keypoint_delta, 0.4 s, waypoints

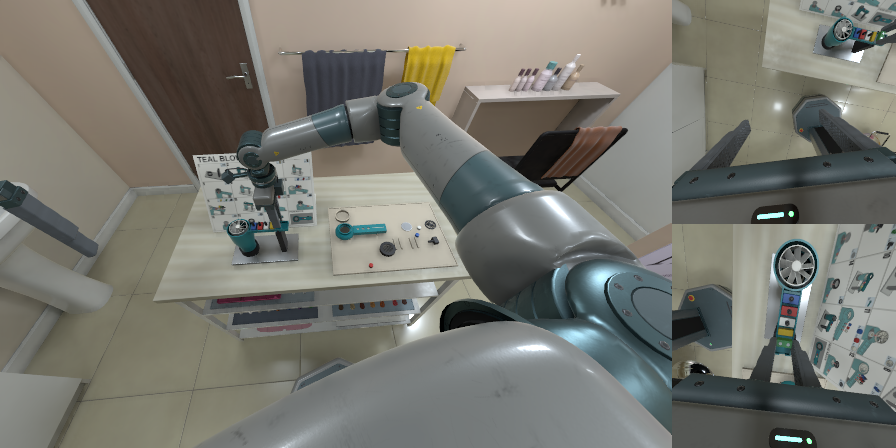R -191 568 459, 0 100 0, -8 0 100, 28. L -464 310 165, 0 100 0, 91 0 41, 128. Base. Head -24 52. Camera 1585, 0 79 61, 100 0 0

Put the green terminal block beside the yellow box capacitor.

R501503500497501527501500473 L500500500 B500500500
